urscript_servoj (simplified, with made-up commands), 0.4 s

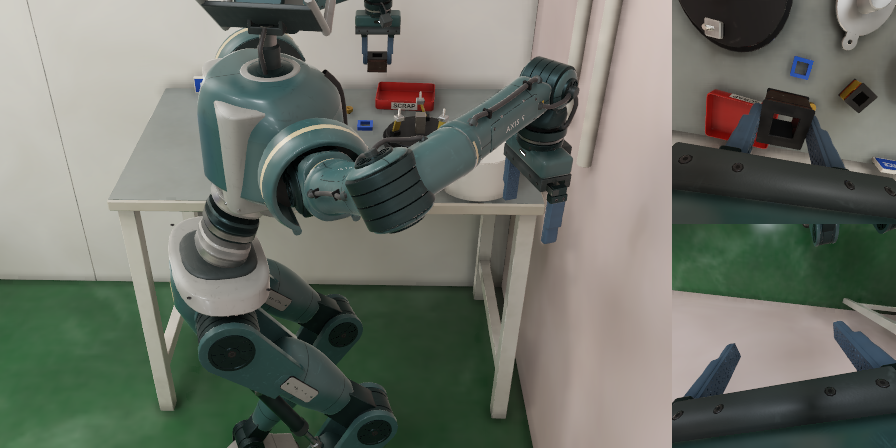R joints 3 118 16 114 123 -95 28, 331 -374 316, 0 0 -100, 0 100 0, 110. L joints 72 80 -60 82 85 -102 71, 416 548 177, 0 1 -100, -94 34 0, 49. Torso joints 301. Base. Camera -214 -1224 977, 23 79 -57, 96 -29 -2
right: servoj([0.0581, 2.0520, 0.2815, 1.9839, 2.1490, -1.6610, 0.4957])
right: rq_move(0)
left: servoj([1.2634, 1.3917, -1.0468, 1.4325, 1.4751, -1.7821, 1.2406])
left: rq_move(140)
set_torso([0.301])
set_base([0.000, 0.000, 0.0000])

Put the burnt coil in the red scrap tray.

right: servoj([0.0551, 2.0530, 0.2819, 1.9827, 2.1487, -1.6597, 0.4949])
left: servoj([1.2653, 1.3890, -1.0464, 1.4310, 1.4718, -1.7852, 1.2416])
left: rq_move(163)
set_base([0.001, 0.001, -0.0119])
